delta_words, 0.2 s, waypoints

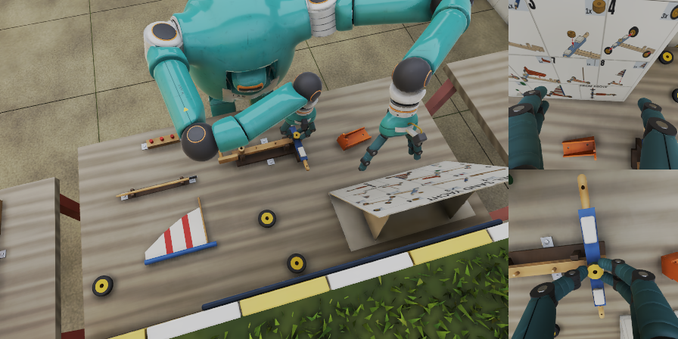R 131 837 480, 0 100 0, 98 0 20, 14, tips 0 -15 145, 12 15 146, -12 17 146. L 354 709 331, 11 91 -41, -96 0 -26, 126, tips 0 75 145, 12 -74 147, -12 -74 147. Base. Camera 1715, 0 92 39, 100 0 0

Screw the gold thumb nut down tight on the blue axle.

R right 1 away 1 cw 26 close 14t500519491i500487494m500485494 L right 0 B500500500
